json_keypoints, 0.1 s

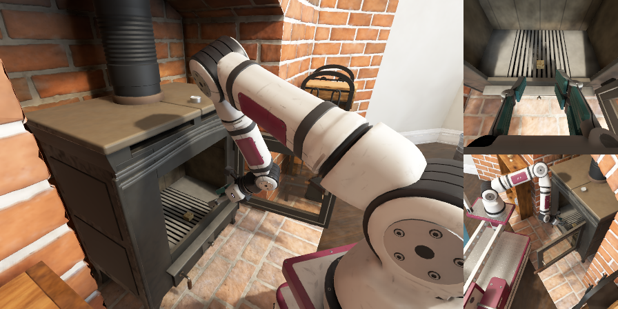R 518 -526 403, 53 -53 -66, -70 -71 0, 52. Camera 635 130 930, -22 -86 -46, -97 25 1
{"arm": {"points": [453.6, -461.6, 481.6, 543.2, -499.9, 402.7, 492.4, -551.3, 403.1]}}

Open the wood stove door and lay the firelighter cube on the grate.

{"arm": {"points": [441.1, -449.2, 492.4, 531.0, -487.0, 413.6, 480.4, -538.5, 413.8]}}
